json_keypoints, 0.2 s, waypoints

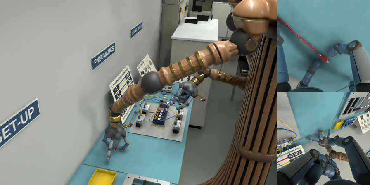R 383 15 289, 53 53 -67, 47 48 74, 0, tips 0 32 135, 30 0 179, 0 -24 87, -30 0 179. L 717 188 8, 0 0 -100, -100 0 0, 35, tips 0 27 163, 145 0 158, 0 -27 163, -145 0 157. Base. Camera 252 1447 1071, 22 -87 -44, -97 -26 2
{"right": {"points": [319.6, -48.0, 368.9, 378.2, 10.3, 281.2, 387.6, 19.8, 296.1], "thumb": [0.0, 31.7, 135.1], "index": [29.8, 0.1, 178.9], "middle": [0.0, -23.6, 86.5], "ring": [-29.8, 0.1, 178.9]}, "left": {"points": [717.6, 188.3, 128.2, 689.9, 188.3, 8.3, 744.5, 188.3, 8.1], "thumb": [0.0, 27.3, 163.0], "index": [145.3, 0.0, 158.2], "middle": [-0.1, -26.8, 162.7], "ring": [-145.5, 0.1, 157.4]}, "base": [0.0, 0.0, 0.000]}

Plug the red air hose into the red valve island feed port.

{"right": {"points": [319.8, -48.0, 368.7, 378.3, 10.3, 281.1, 387.7, 19.8, 296.0], "thumb": [0.0, 41.2, 109.1], "index": [29.4, 0.1, 178.9], "middle": [0.0, -21.8, 101.5], "ring": [-30.1, 0.1, 178.8]}, "left": {"points": [717.6, 188.2, 128.2, 690.5, 188.2, 8.3, 744.1, 188.3, 8.2], "thumb": [0.0, 26.3, 163.1], "index": [146.2, 0.0, 157.1], "middle": [-0.1, -26.7, 162.6], "ring": [-145.3, 0.2, 157.5]}, "base": [-0.1, 0.0, 0.000]}
